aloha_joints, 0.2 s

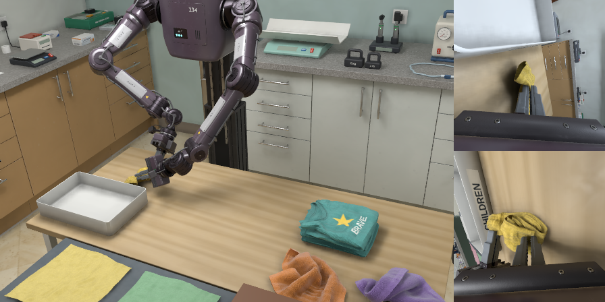R joints 58 19 -128 97 1 -75 35, 402 -31 28, 71 -2 -71, -71 2 -71, 5. L joints 57 22 -119 56 13 37 -47, 509 -27 44, 8 -90 -43, -28 -43 86, 2. Torso joints 882. Base. Camera 1709 1064 985, -76 -45 -47, -48 88 -5
[1.001, 0.376, -2.074, 0.972, 0.220, 0.642, -0.827, 0.02, 1.014, 0.324, -2.231, 1.693, 0.023, -1.315, 0.617, 0.05, 0.882, 0.000, 0.000, 0.000]

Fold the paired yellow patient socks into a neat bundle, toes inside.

[1.012, 0.366, -2.112, 0.960, 0.266, 0.655, -0.927, 0.03, 1.014, 0.324, -2.231, 1.692, 0.023, -1.315, 0.617, 0.07, 0.882, 0.000, 0.000, 0.000]
